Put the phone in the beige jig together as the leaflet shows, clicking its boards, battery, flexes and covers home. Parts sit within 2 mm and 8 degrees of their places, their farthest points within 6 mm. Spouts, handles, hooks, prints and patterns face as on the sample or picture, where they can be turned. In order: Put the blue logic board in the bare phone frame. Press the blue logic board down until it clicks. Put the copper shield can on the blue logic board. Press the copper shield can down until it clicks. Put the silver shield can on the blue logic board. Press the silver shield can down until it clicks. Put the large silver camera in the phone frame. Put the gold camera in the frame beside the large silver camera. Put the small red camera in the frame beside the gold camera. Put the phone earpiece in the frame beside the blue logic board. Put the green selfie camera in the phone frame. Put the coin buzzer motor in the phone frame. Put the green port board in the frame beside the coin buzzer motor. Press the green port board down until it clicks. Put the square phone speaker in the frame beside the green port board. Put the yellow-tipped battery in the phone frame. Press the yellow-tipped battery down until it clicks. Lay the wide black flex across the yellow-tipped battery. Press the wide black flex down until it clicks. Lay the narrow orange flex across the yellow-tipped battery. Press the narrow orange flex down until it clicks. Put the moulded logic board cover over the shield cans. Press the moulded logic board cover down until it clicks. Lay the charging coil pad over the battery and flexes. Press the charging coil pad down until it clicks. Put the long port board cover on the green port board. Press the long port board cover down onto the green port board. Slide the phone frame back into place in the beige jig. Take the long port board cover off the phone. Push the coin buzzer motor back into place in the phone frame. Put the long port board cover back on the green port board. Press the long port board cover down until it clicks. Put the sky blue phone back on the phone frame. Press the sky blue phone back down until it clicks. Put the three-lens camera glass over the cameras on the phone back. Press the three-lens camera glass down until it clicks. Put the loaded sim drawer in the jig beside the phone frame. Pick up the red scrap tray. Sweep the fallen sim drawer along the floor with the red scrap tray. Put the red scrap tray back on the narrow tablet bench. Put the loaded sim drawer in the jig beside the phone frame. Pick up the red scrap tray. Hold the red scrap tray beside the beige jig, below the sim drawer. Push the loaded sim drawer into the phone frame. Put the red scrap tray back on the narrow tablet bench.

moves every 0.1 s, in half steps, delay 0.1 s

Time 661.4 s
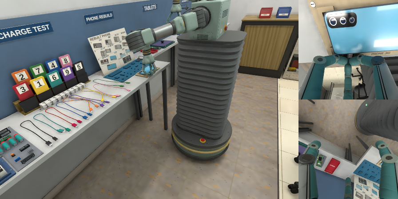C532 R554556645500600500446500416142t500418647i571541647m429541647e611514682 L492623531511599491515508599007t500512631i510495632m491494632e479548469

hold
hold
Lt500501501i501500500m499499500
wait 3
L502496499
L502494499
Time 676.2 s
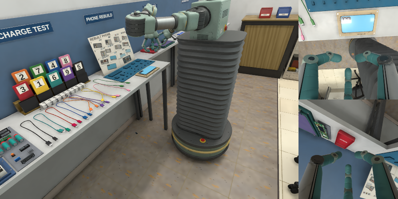C532 R519595659438567541443497418038t500473647i523514647m477513647e610577673 L498579528500600500510500599036t500526633i523487633m478487633e481527460

R513496491501494493500e497498499
R510496492502496495500e498498501
R509498495500498496500e498500501
hold
R504496498
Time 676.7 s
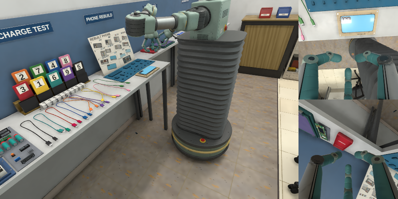C532 R521594657440571538446500416038t500473647i523514647m477513647e609576673 L498579528500600500510500599036t500526633i523487633m478487633e481527460

hold
hold
hold
R491506505t500503500i498499500m502499500
R480516509t500512495i485491493m516491493
R467526514t500503500i497498500m503498500
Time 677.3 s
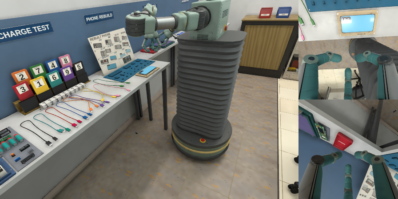C532 R520594657441571538446500416037t500474647i523513647m477513647e609576673 L498579528500600500510500599036t500526633i523487633m478487633e481527460

R457532517500498500500t500511496i486492493m514491493
R450538521t500524487i472484480m528484479
R445542524t500504499i495497498m505497498
R443544525t500489505i513508507m487508507
R443544525t500487506i513509508
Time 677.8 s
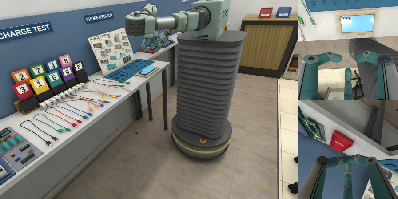C532 R510603661441571538446500416000t500491640i506502639m494502639e605580670 L498579528500600500510500599036t500526633i523487633m478487633e481527460

R446542523
R450538521
R459530518
R471522514
R483510507
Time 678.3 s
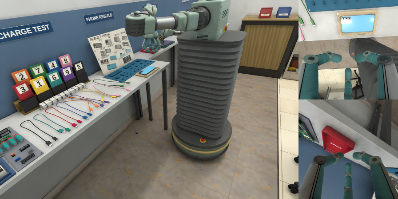C532 R496614667441571538446500416027t500478647i519511647m482510646e598583666 L498579528500600500510500599036t500526633i523487633m478487633e481527460

R495502503
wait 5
R503496501
hold
hold
R503498501
hold
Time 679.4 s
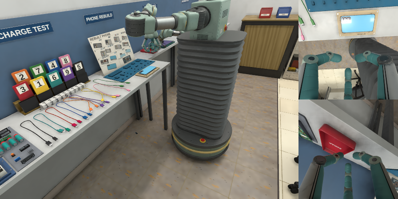C532 R495615668440571538446500416028t500478647i519511647m481510646e597584665 L498579528500600500510500599036t500526633i523487633m478487633e481527460

hold
Rt500505500i496497500m503498501
R504502498
R504506498t500505500m504498500
R504510498t500511495i486492492m514492492
R502510499t500505498i493496497m507496497
R502510499t500498501i502501501m499501501
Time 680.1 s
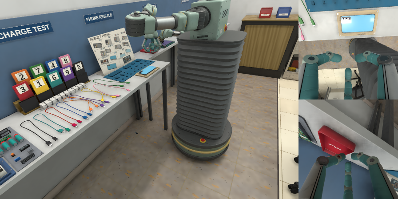C532 R495616668440571538446500416014t500485646i513507646m487507645e597584665 L498579528500600500510500599036t500526633i523487633m478487633e481527460

R502510499
R502510499m495503503
R503512496
R503510496
R504508498
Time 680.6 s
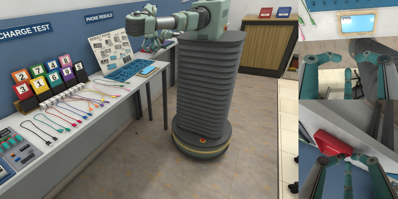C532 R495619668440571538446500416016t500483646i514508646m486508647e597586664 L498579528500600500510500599036t500526633i523487633m478487633e481527460

R502504499
hold
hold
hold
Rt500504500i497498500m504498500
Rt500505500i496498500
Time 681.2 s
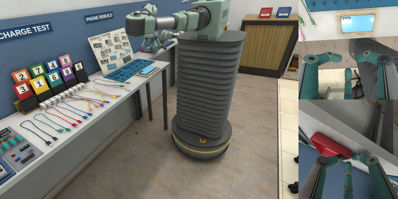C532 R495621667441571538446500416017t500483647i514508646m486508647e598586664 L498579528500600500510500599036t500526633i523487633m478487633e481527460

R503498501t500505500i496498500m505497500
Rt500505500i496498500m505497500
Rt500505500i496498500m505497500
Rt500500499i495497500m505497500
R502498499t500499499i495496499m501499499
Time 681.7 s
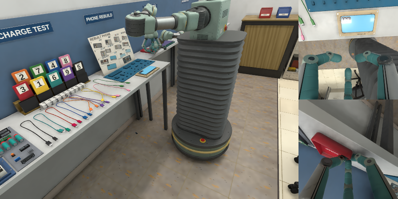C532 R495621668440571538446500416005t500489647i509506647m492505648e598586664 L498579528500600500510500599036t500526633i523487633m478487633e481527460

Ri494496499
Rt500508497i495496496m507496495
Rt500513495i489493492m514492492
Rt500516492i485491488m519490488
R502498499t500514493
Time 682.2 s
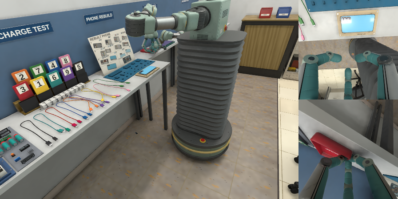C532 R495621668441571538446500416001t500490647i506505646m494504646e598586664 L498579528500600500510500599036t500526633i523487633m478487633e481527460

Rt500514493m517489489
R503500501
hold
R503500501
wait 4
Rt500507497i492495495m509494495
Rt500499500i499500500m501500500
Rt500499500i501501500m499501500
Rt500498500i502501500m498501500
Ri501500499m499500499
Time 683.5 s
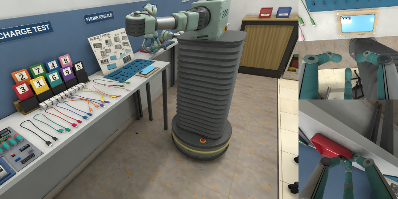C532 R495621668440571538446500416003t500489647i507506647m493505647e598586664 L498579528500600500510500599036t500526633i523487633m478487633e481527460

hold
R502498499t500500499
hold
R502500499
R500500500t500501500
R500502500
hold
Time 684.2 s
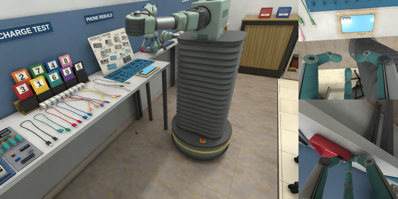C532 R495622668440571538446500416005t500488647i508506646m492505647e598587663 L498579528500600500510500599036t500526633i523487633m478487633e481527460

hold
hold
Ri498497501m504497500
hold
Ri497497501
Rt500505498i495496497m506496496
Rt500514493i485490488m517490487
Rt500521488i477486480m525485479
Rt500516491i481489485m521488484
Rt500516491
Ri481489486
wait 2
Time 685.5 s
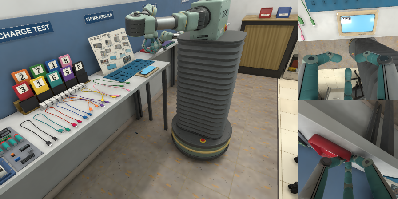C532 R494622668440571538446500416000t500490646i505503646m495503646e598587663 L498579528500600500510500599036t500526633i523487633m478487633e481527460

hold
R502494499
R504490498
R505482497
R506478499
R506474499
R506474499
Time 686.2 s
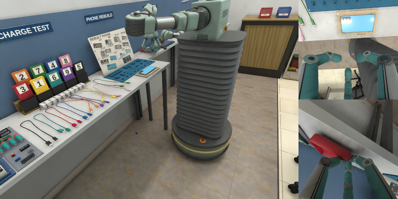C532 R495620667440571538446500416000t500490646i505504646m495503646e598586664 L498579528500600500510500599036t500526633i523487633m478487633e481527460

R505474497
R505476497
R505480497
R506484499
R504490500t500518490i479487483m523487482
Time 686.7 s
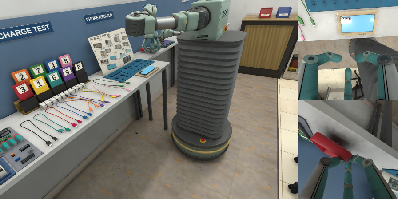C532 R496615667440571538446500416000t500490646i505504646m495503646e597584665 L498579528500600500510500599036t500526633i523487633m478487633e481527460

Rt500520488i476486480m525486479
Rt500522486i474484477m528484476
hold
R502496499
hold
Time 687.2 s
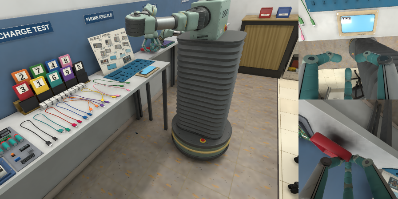C532 R496614667441571538446500416000t500490646i505504646m495503646e598584665 L498579528500600500510500599036t500526633i523487633m478487633e481527460

hold
R511490494
R524484489
R538476482
R547472477
R552468474
R553468476
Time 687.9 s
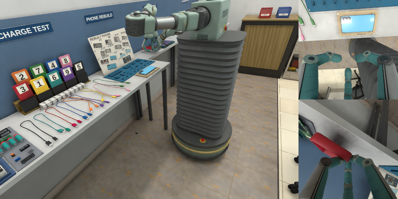C532 R502611664440571538446500416000t500490646i505504646m495503646e601584667 L498579528500600500510500599036t500526633i523487633m478487633e481527460

R546472479
R534478483
R519486489
hold
hold
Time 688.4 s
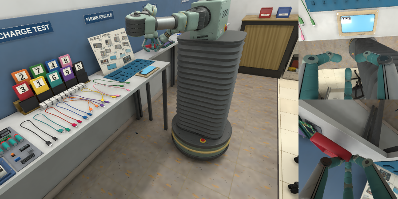C532 R510606660440571538447500416000t500490646i505504646m495503646e606583668 L498579528500600500510500599036t500526633i523487633m478487633e481527460

hold
B496500500
B485500500
B470500500
B456500500
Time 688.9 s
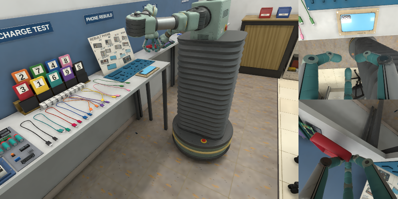C532 R513606658441571537446500416000t500490646i505504646m495503646e608583667 L500580527501600500510500599036t500526633i523487633m478487633e483527459

B446500500
B442500500
B445500501
B452500501
R492504507500500500500 B464500500
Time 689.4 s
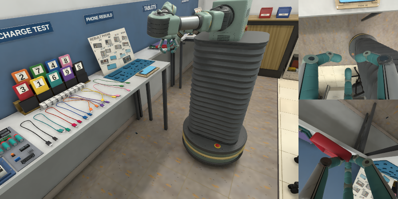C532 R539604641440571538447500415000t500490646i505504646m495503646e631583653 L526579510499600501510499600036t500526633i523487633m478487633e506527444

B480500500
hold
hold
hold
hold
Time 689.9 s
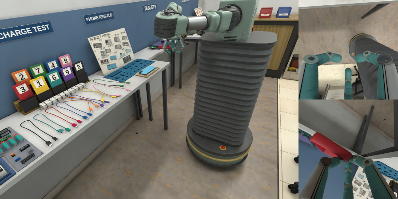C532 R543606639440571538447500415000t500490646i505504646m495503646e639583647 L531580507500600500510500600036t500526633i523487633m478487633e515527439

hold
hold
hold
hold
hold
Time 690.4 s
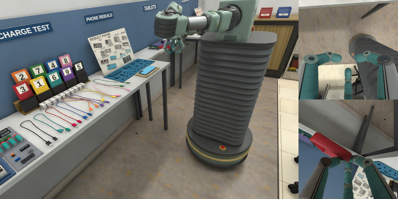C532 R544605638440571538447500415000t500490646i505504646m495503646e639583647 L532579507500600501510499600036t500526633i523487633m478487633e515527439

hold
hold
R518502499498500496500
R534508500496502493500
R553516501493500488500
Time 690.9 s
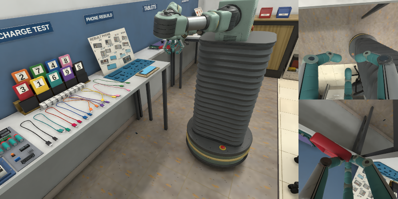C532 R545606638441572537447500415000t500490646i505504646m495503646e639583647 L531579507500600500510500600036t500526633i523487633m478487633e515527439

R566522500490500485500
R579526502488498482500
R587530500487498480500
R588532502488496479500
R585534501488496479500
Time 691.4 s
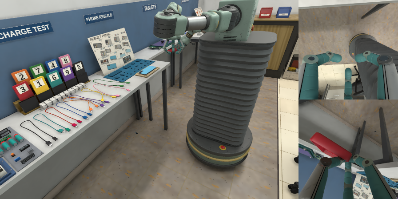C532 R562613638451582530447500415000t500490646i505504646m495503646e651579651 L531579507500600500510500600036t500526633i523487633m478487633e515527439

R582534503488496479500
R579534502488496479500
R574534503489494481500
R571534504490492482500
R569534505491488484500
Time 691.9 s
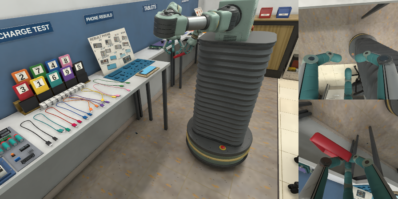C532 R579621639463591521450500413000t500490646i505504646m495503646e665573654 L531579507500600500510500600036t500526633i523487633m478487633e515527439

R567534506491484484500
R564534508491478484500
R562536509494474485500t500517491i480488485m522488484
R561534508494470485500t500516491i482489486m520489485
R558534507497468486500
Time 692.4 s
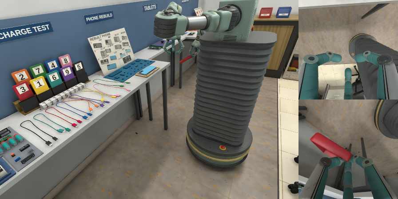C532 R596631641474596510465500406000t500490646i505504646m495503646e678566654 L531579507500600500510500600036t500526633i523487633m478487633e515527439

R557534508497466486500
R556536506497464486500
R555536504499462485500t500518489i479487483m523487482
R552534503499462487500t500520488i477486481m525486479
R550534500499462487500t500522486i474484478m528484476
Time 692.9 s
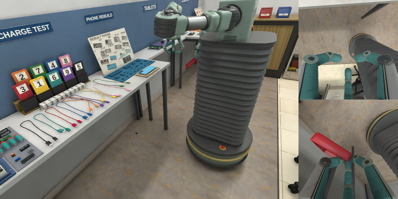C532 R608639642483599502490500400000t500490646i505504646m495503646e685561654 L531579507500600500510500600036t500526633i523487633m478487633e515527439

R547534499501464486500
R546536493502466487500
R545538491504468486500
R544536489504470486500
R544536489504470486500
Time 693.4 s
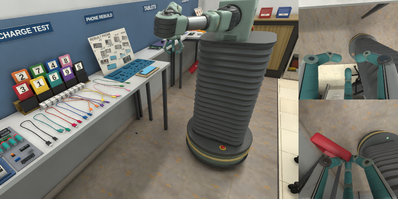C532 R620649641495600499522500402000t500490646i505503646m495503646e687561653 L531579507500600500510500600036t500526633i523487633m478487633e515527439

R542536489504470486500
R542536489505470488500
R542536489507470487500
R543536488507470487500
R541538487508468489500
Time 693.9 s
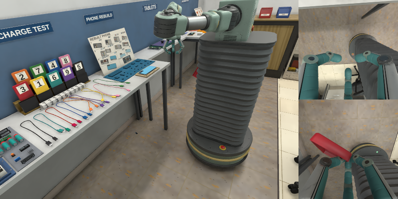C532 R630658639506600503545500411000t500490646i505503646m495503646e687565651 L531579507500600500510500600036t500526633i523487633m478487633e515527439

R541538487508468489500
R541538487508470489500
R541536487509470491500
R540538485509470491500
R540538485509468491500
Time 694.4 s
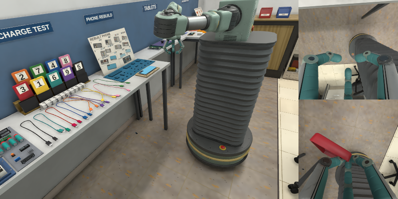C532 R640667637513599512566500425000t500490646i505503646m495503646e688570649 L531579507500600500510500600036t500526633i523487633m478487633e515527439

R537538484510468492500
R537538484510470492500
R536538483511470494500
R536538483511470494500
R536538483511468494500
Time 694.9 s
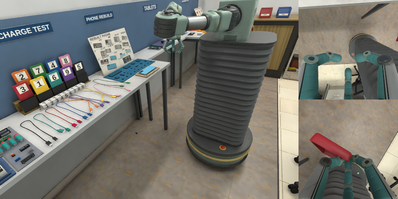C532 R648676634515597521581500441000t500490646i505503646m495503646e689576645 L531579507500600500510500600036t500526633i523487633m478487633e515527439

R535538481511468494500
R532536483511470494500
R527532483510474497500
R522526486508480498500
R517518489506484499500
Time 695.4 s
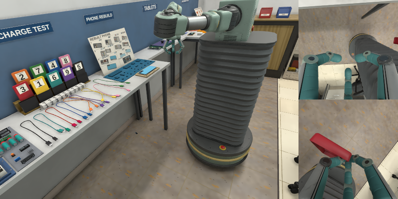C532 R656686630512593533594500465000t500490646i505503646m495503646e690582640 L531579507500600500510500600036t500526633i523487633m478487633e515527439

R510508492
R505502497
hold
hold
hold
hold
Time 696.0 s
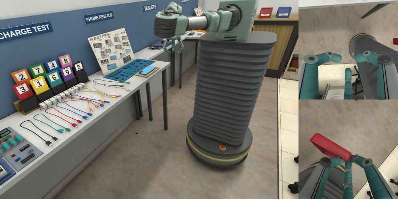C532 R657688629511593536595500470000t500490646i505503646m495503646e691584638 L531579507500600500510500600036t500526633i523487633m478487633e515527439

B500501500
B500507504
B501519511
B501533518
B501546524
B501555529
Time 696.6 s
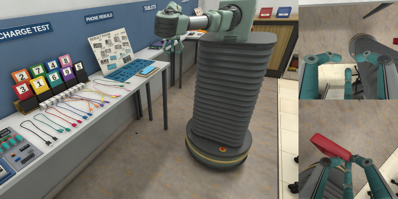C532 R651689625510593536596501472000t500490646i505503646m495503646e683584634 L529579500499600500507500600036t500526633i523487633m478487633e513527429

B501560532
B501562533
B501560533
B501555530
B501546526
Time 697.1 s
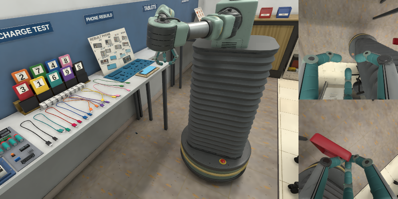C532 R622688598506593537599500484000t500490646i505503646m495503646e654584612 L514579459500600501496499600036t500526633i523487633m478487633e508527390

B501535519
B500522512
B500509506
B500501507
B501500516
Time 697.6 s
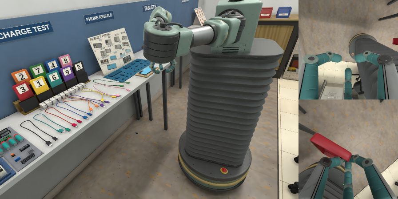C532 R608688583504593538599500490000t500490646i505503646m495503646e639584600 L510580438500600501489499599036t500526633i523487633m478487633e507527369

B501501528
B502503539
B502504549
B503504558
B503504565
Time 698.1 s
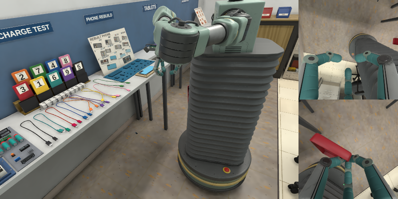C532 R597688583500593537600500499000t500490646i505503646m495503646e624584602 L513579430500600500480500598036t500526633i523487633m478487633e519527357

B503505571
B503505576
B503505579
B503505581
B503505580
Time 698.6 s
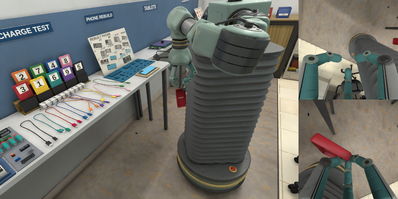C532 R567688575490593536597500525000t500490646i505503646m495503646e587584600 L525579405500600500456500590036t500526633i523487633m478487633e551527336

B503505578
B503505575
B503505570
B503504564
B502504556
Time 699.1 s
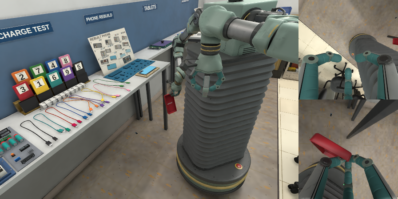C532 R535688555480593532584500553000t500490646i505503646m495503646e550584587 L548579380500600500430500571036t500526633i523487633m478487633e589527324

B502503547
B501502536
B501501525
B501501514
hold
